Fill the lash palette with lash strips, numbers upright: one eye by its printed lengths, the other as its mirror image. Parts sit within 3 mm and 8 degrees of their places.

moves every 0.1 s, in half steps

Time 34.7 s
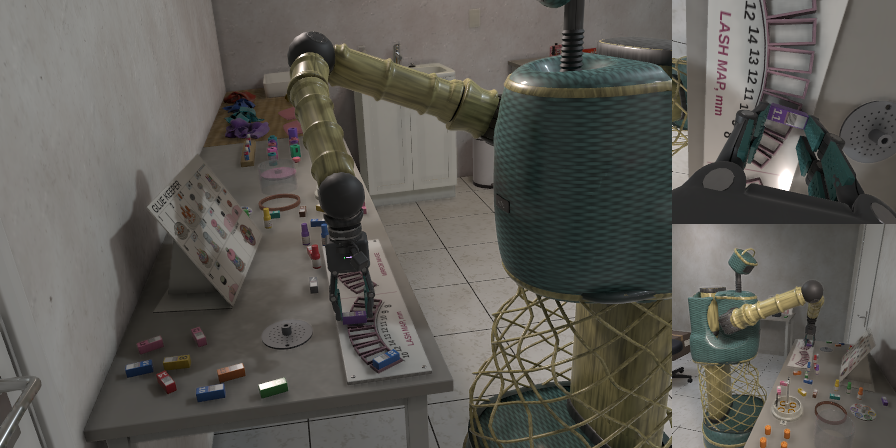C522 R497650511501600498400501497047e483542622

R502482498502500500500
R506472495508502503500
R507466493515504506500
R511476491521504508500
R513492491523506508500
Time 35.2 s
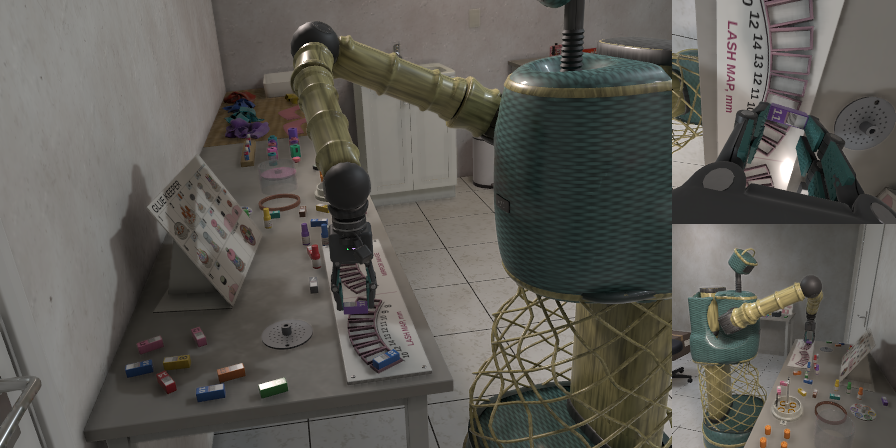C522 R499643509497600507400497499047e487536615

R511504491521506508500
R509510493517504506500
R508514497511502505500
R504514500
R500510500502500500500
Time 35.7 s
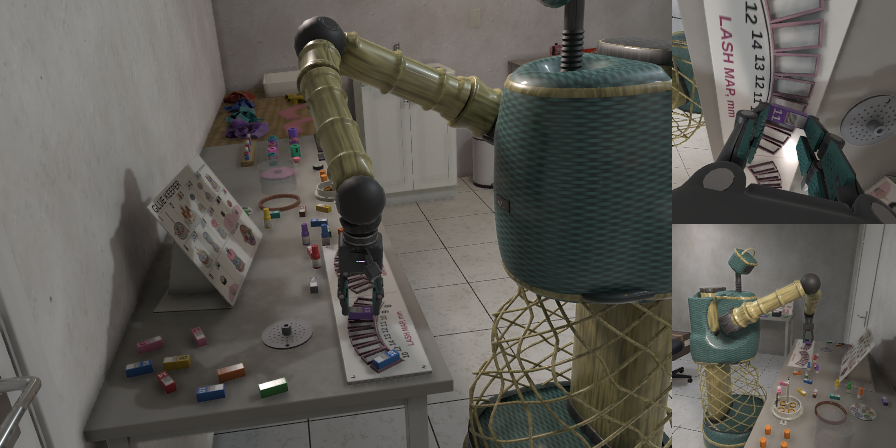C522 R501646508493598520400492502047e490533603

R500506500
hold
hold
hold
R500502500
R498504498500498502500
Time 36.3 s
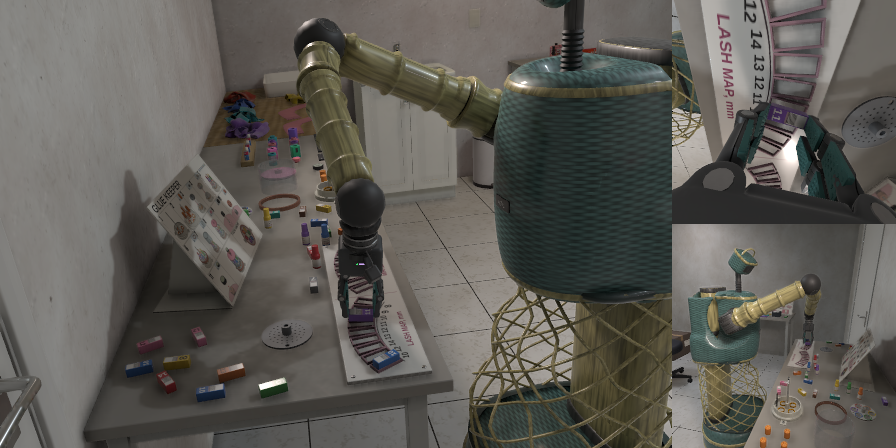C522 R501647508493598521400492502047e489534602

R498508498
R498508500
R500508500
hold
R504502498
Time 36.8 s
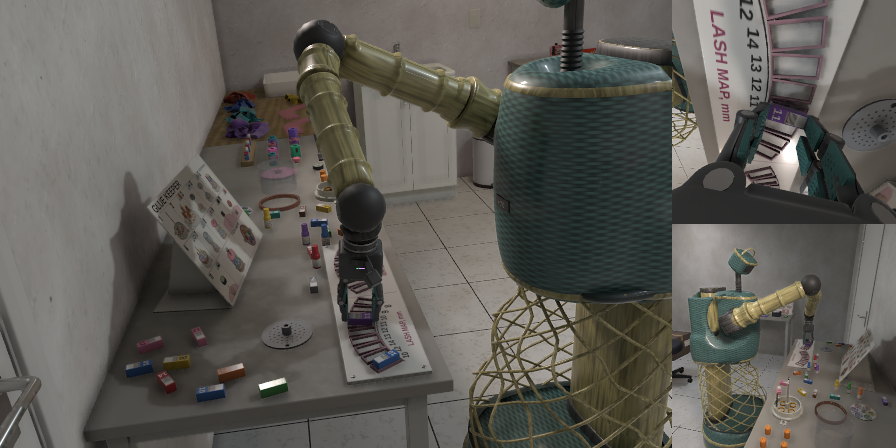C522 R500649508492597521400491501047e489535601

R506500495
R506502495
hold
R502504498496500498500
R500506500489500495500
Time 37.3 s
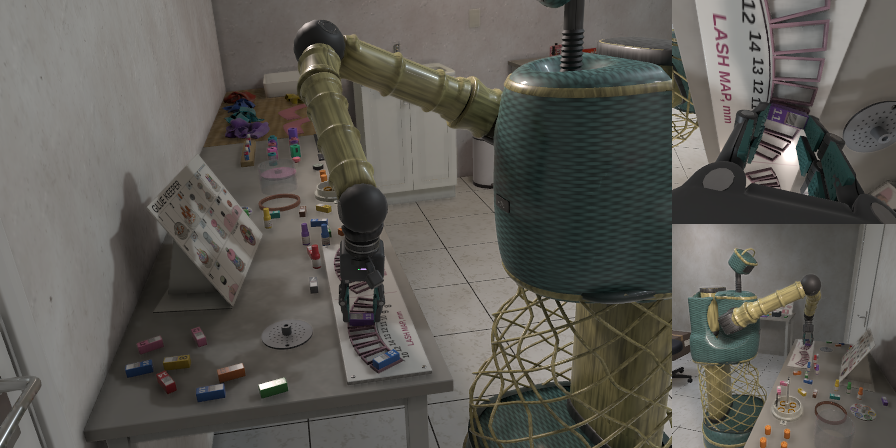C522 R501649507492598520400492501047e489535601

R500508502483498494500
R498508504481498494500
R498508504481500492500
R498508504481500492500
R498508504483500496500
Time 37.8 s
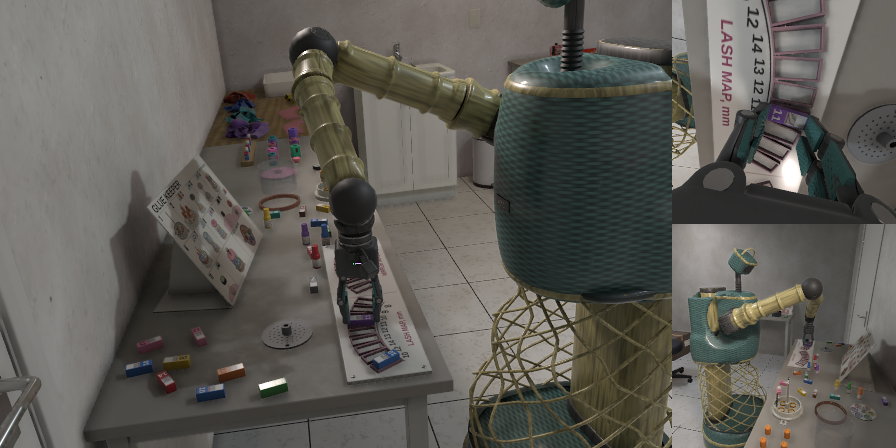C522 R500651509498600503400498501047e485540614

hold
R500504500500500500500
hold
hold
R500500500500500500500
